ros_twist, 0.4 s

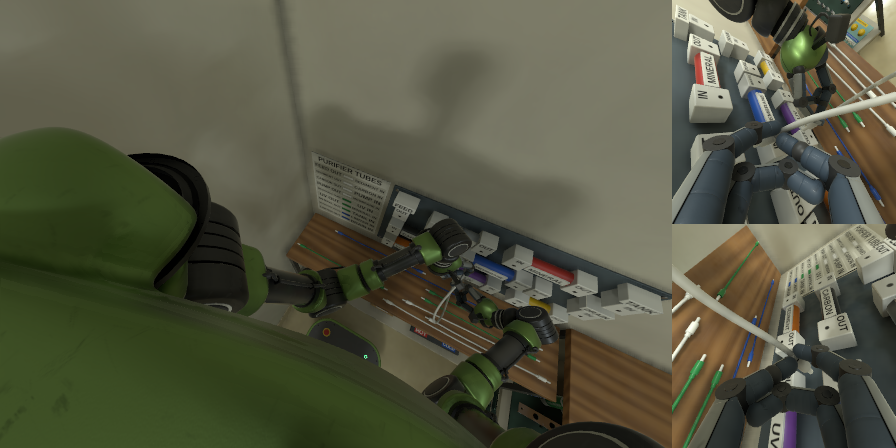R 470 -247 976, 43 80 -42, 52 16 84, 0, tips 0 5 138, 12 18 146, -12 -20 98. L 474 -209 1100, 35 -65 -67, -54 45 -71, 0, tips 0 1 139, 12 -12 145, -12 22 98. Base. Camera 91 30 1795, 43 24 -87, 49 -87 0

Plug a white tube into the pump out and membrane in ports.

right_twist: {linear: {x: 0.051, y: -0.004, z: 0.014}, angular: {x: 0.03, y: -0.04, z: 0.06}}
right_gripper: {position: 0.000}
right_thumb: {thumb_x: 0.000, thumb_y: 0.000, thumb_z: 0.000}
right_index: {index_x: 0.000, index_y: 0.000, index_z: 0.000}
right_middle: {middle_x: 0.000, middle_y: 0.000, middle_z: 0.000}
left_twist: {linear: {x: 0.046, y: -0.029, z: 0.014}, angular: {x: -0.01, y: 0.00, z: -0.07}}
left_gripper: {position: 0.000}
left_thumb: {thumb_x: 0.000, thumb_y: 0.000, thumb_z: 0.000}
left_index: {index_x: 0.000, index_y: 0.000, index_z: 0.000}
left_middle: {middle_x: 0.000, middle_y: 0.000, middle_z: 0.000}
cmd_vel: {linear: {x: 0.000, y: 0.000}, angular: {z: 0.000}}
